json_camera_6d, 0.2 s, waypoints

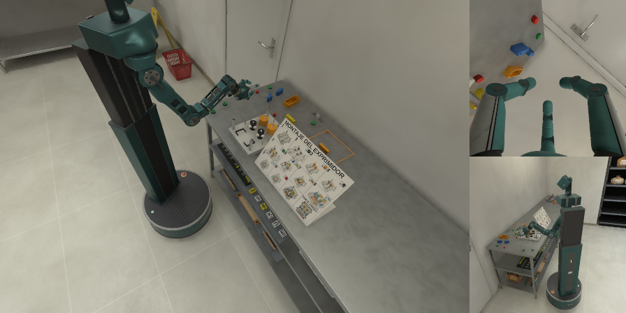R 110 -422 1382, 65 -40 65, 8 -81 -59, 46, tips 0 -31 152, 27 16 152, -27 16 152. Base. Camera 1005, 3 -61 -79
{"arm": {"position": [0.110, -0.422, 1.382], "rotation": [-0.757, -0.433, 0.490, 0.082, -0.807, -0.585], "gripper": 0.046, "thumb": [0.000, -0.031, 0.152], "index": [0.027, 0.016, 0.152], "middle": [-0.027, 0.016, 0.152]}, "base": [0.000, 0.000, 0.000]}

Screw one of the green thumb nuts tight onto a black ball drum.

{"arm": {"position": [0.057, -0.440, 1.411], "rotation": [-0.885, -0.043, 0.463, -0.184, -0.882, -0.433], "gripper": 0.046, "thumb": [0.000, -0.031, 0.152], "index": [0.028, 0.015, 0.152], "middle": [-0.027, 0.015, 0.152]}, "base": [0.000, 0.000, 0.000]}
